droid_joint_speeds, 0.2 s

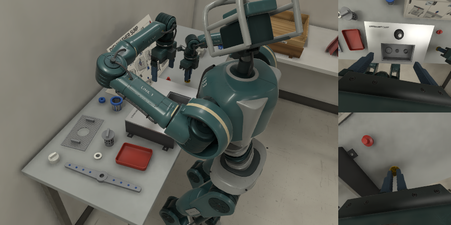R joints 71 75 -83 117 -99 82 -133, 379 -336 53, 0 1 -100, -8 -100 -1, 12. L joints 110 8 -85 98 -69 95 -88, 350 -44 269, 0 0 -100, 0 -100 0, 110. Torso joints 411. Base. Camera -138 725 913, 36 -62 -69, -84 -55 6

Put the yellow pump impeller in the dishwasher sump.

[0.08, 0.02, 0.06, 0.05, 0.08, 0.12, 0.02, 1.00, -0.03, 0.12, -0.03, 0.07, -0.03, -0.02, 0.08, 0.36, 0.000, 0.000, 0.000, 0.00]
